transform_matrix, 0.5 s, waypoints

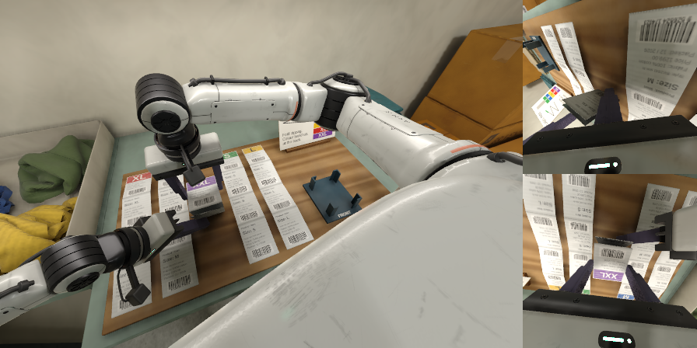R 456 -78 115, 18 -5 -98, 23 97 0, 77. L 417 -43 31, 23 -69 -68, 17 72 -67, 0. Camera 135 -43 503, 55 -36 -76, -55 -83 0
right matrix: -0.956 0.229 0.184 0.456 0.224 0.974 -0.048 -0.078 -0.190 -0.004 -0.982 0.115; gripper: 0.077
left matrix: -0.957 0.171 0.235 0.417 -0.040 0.722 -0.691 -0.043 -0.287 -0.671 -0.684 0.031; gripper: 0.000

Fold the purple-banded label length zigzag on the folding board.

right matrix: -0.932 0.231 0.280 0.434 0.221 0.973 -0.066 -0.075 -0.288 0.000 -0.958 0.080; gripper: 0.075
left matrix: -0.934 0.194 0.299 0.400 -0.009 0.825 -0.565 0.040 -0.356 -0.530 -0.769 0.071
